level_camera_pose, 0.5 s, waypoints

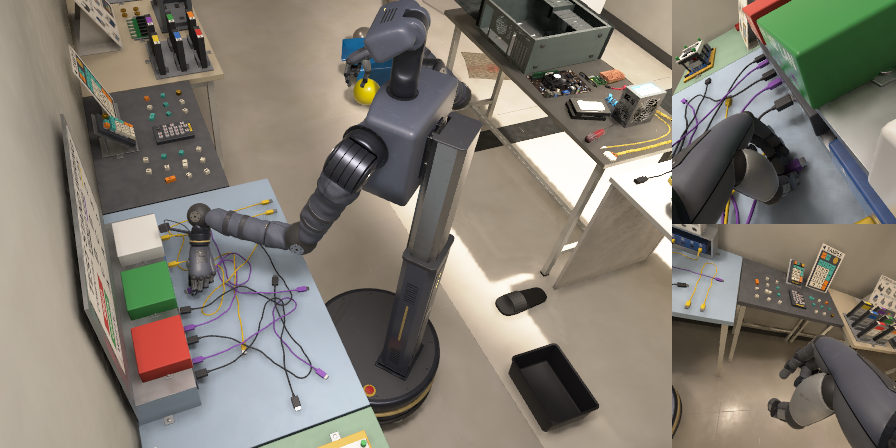R 129 1129 1697, -1 98 -20, -100 0 7, 16, tips 15 25 125, 15 69 126, 7 43 74, -10 40 66, -22 39 60. L -356 1402 1002, -23 97 -13, -33 4 94, 13, tips 15 -27 124, 15 -66 125, 5 -45 116, -10 -41 66, -21 -39 59. Base. Camera 1423, 4 74 67, 100 -5 0
R532782674499598480400500507016t500500500i500500500m500500500r500500500l500500500 L411850500477597487467504594013t500500500i500500500m500500500r500500500l500500500 B500500500

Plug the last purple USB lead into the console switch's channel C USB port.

R532782674499598480400500507015t500501500l500500499 L410852502477597487467504594013t500501501m500501499r500500499
